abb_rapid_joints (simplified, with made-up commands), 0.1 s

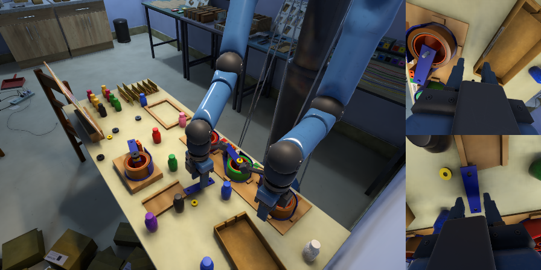R joints -31 28 56 0 -84 33, 521 49 37, 0 0 -100, -3 -100 0, 40. L joints 11 5 98 0 -103 86, 462 291 91, 0 0 -100, 99 12 0, 37. Torso joints 779. Base. Camera 828 456 694, -47 -59 -66, -78 62 0
T_ROB_R: MoveAbsJ [-31.0,28.1,55.6,0.1,-83.7,32.8], v10, fine, tool0;
T_ROB_R: g_MoveTo 40.4;
T_ROB_L: MoveAbsJ [11.1,5.4,97.9,-0.2,-103.1,85.5], v10, fine, tool0;
T_ROB_L: g_MoveTo 37.2;
Set_torso [779.5];
Set_base [0.0,0.0,0.0];

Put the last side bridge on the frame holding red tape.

T_ROB_R: MoveAbsJ [-30.8,29.3,51.8,0.1,-81.3,34.6], v200, fine, tool0;
T_ROB_L: MoveAbsJ [11.1,5.4,97.8,-0.2,-103.1,85.5], v10, fine, tool0;
Set_base [0.1,0.0,0.0];
